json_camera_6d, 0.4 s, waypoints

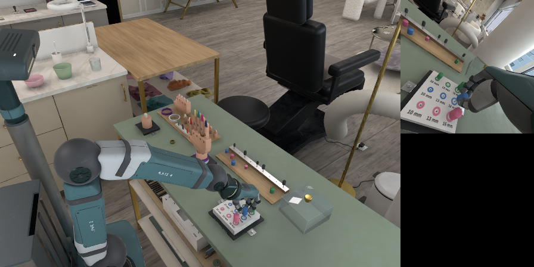R 147 248 997, 5 80 60, 92 -27 27, 11, tips 15 34 124, 24 58 125, 6 60 125. Camera 870, -1 -81 -59
{"arm": {"position": [0.147, 0.248, 0.997], "rotation": [-0.377, -0.543, 0.750, 0.925, -0.265, 0.273], "gripper": 0.011, "thumb": [0.015, 0.034, 0.124], "index": [0.024, 0.058, 0.125], "middle": [0.006, 0.060, 0.125]}}

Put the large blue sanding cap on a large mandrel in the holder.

{"arm": {"position": [0.147, 0.257, 1.005], "rotation": [-0.376, -0.543, 0.751, 0.925, -0.265, 0.272], "gripper": 0.000, "thumb": [0.017, 0.048, 0.120], "index": [0.023, 0.051, 0.123], "middle": [0.006, 0.052, 0.122]}}
